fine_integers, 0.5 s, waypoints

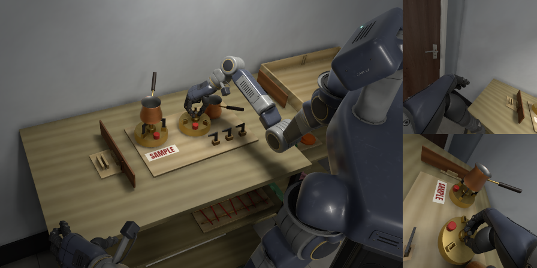R 527 -412 76, -1 0 -100, 93 37 -1, 7, tips 14 37 123, 24 58 125, 6 59 125, -10 40 59, -21 40 53. L 520 311 268, 31 -72 -62, -95 -24 -20, 96, tips 15 12 123, 21 -106 124, 4 -106 125, -13 -107 122, -28 -104 102. Base. Camera 160 736 1052, 21 -72 -67, -93 -35 8
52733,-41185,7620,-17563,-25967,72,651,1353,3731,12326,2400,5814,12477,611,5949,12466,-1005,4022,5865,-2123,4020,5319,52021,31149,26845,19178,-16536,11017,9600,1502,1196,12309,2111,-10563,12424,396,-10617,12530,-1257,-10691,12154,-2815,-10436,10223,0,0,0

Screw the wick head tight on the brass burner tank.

52782,-40975,7166,-28442,-13134,39,0,1658,4580,12057,2292,5414,12369,596,5522,12313,-978,4123,5692,-2150,4208,5077,52095,31162,26818,19181,-16542,11022,9600,1501,1195,12310,2112,-10562,12425,396,-10616,12531,-1257,-10691,12154,-2815,-10435,10223,9,-2,0
